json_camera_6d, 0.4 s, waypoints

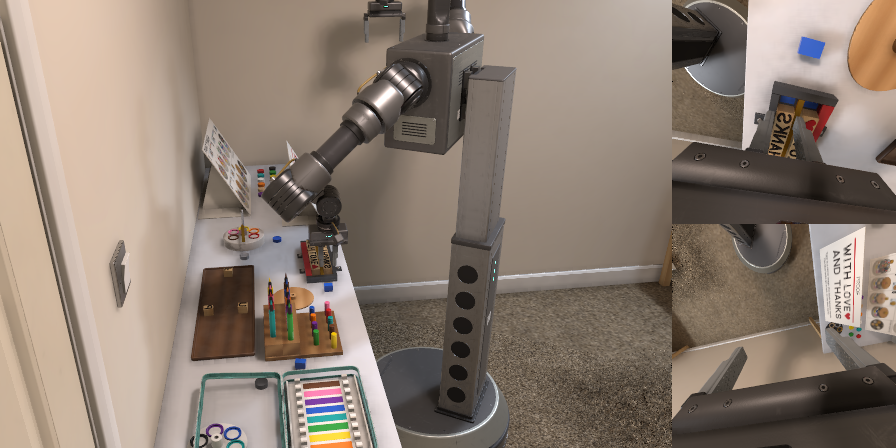R 166 -643 2118, 1 90 43, -99 6 -11, 110. L -24 112 1830, -1 85 53, -99 6 -11, 28. Base. Camera 1706, -1 -91 -42
{"right": {"position": [0.166, -0.643, 2.118], "rotation": [0.121, 0.423, -0.898, -0.993, 0.061, -0.105], "gripper": 0.110}, "left": {"position": [-0.024, 0.112, 1.830], "rotation": [0.126, 0.529, -0.839, -0.992, 0.058, -0.112], "gripper": 0.028}, "base": [0.000, 0.000, 0.000]}

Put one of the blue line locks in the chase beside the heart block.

{"right": {"position": [0.166, -0.643, 2.119], "rotation": [0.121, 0.423, -0.898, -0.993, 0.061, -0.105], "gripper": 0.110}, "left": {"position": [-0.025, 0.100, 1.761], "rotation": [0.135, 0.455, -0.880, -0.991, 0.067, -0.117], "gripper": 0.036}, "base": [0.000, 0.000, 0.000]}
